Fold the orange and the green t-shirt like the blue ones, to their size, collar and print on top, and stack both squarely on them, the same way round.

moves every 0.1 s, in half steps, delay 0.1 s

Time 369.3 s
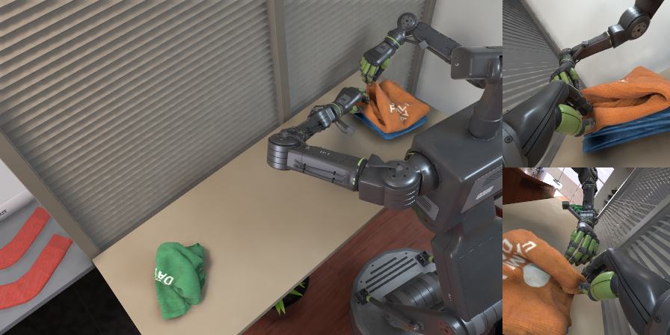C553 R578792560473594478422466448002t515539624i521557626m504556625r488551622l472552609e658769534 L567800537552574542448567446009t515466625i521442625m504442626r487441622l472440609e497747448

L474488459
L476490460497500503500
L480490459496500505500
L484492462496500505500
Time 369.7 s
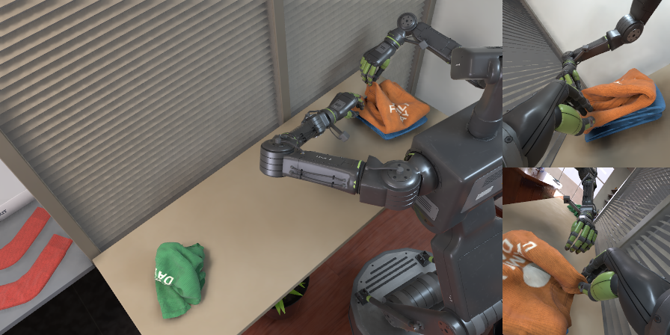C553 R578792560473594478422466448002t515539624i521557626m504556625r488551622l472552609e658769534 L561798529550576541447565445007t515465625i521442625m504442626r487441622l472440609e492743440

L487494467496500505500
L490496476
L496498486
R502498499 L498498491
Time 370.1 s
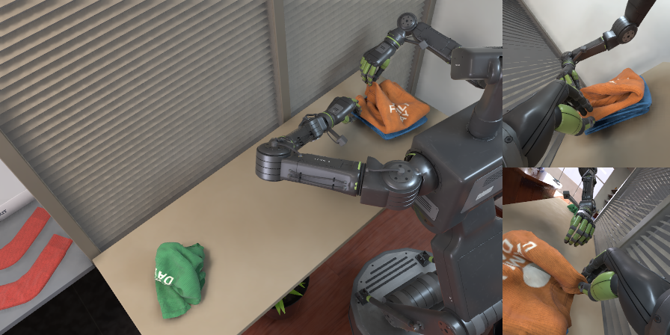C553 R578791560473594479422466448002t515539624i521557626m504556625r488551622l472552609e658769534 L558797523548578540445562444007t515465625i521442625m504442626r487441622l472440609e489739434

L501498496
hold
hold
Rt500505498i500496499 L502498501499500502500
R503496497t501514495i500492497m501496498 L499496502t500501500i500499500m500499500r500499500l500499500
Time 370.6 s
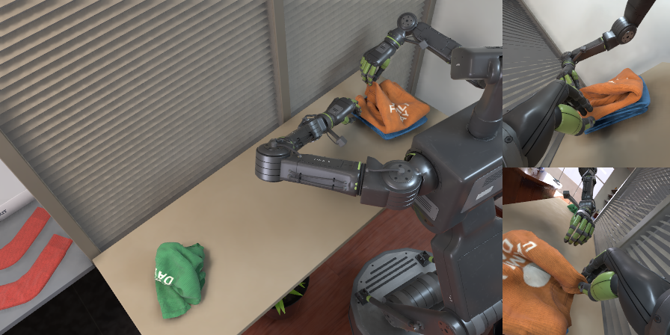C553 R578791560473594479422466447002t515539624i521557626m504556625r488551622l472552609e658769534 L558797522548578540445562444007t515465625i521442625m504442626r487441622l472440609e489739433

R504494495t502524490i499487495m501493497 L498494506497500503500
R505492495t503528486i499484493m501492496 L497494512496500505500t500502500i500498500m500497500r500498500l500498500
R507490496 L498492516496500505500i500498500m500498500
R508490494 L496492520494500507500t500503500i500497500m500497500r500497500l501497500
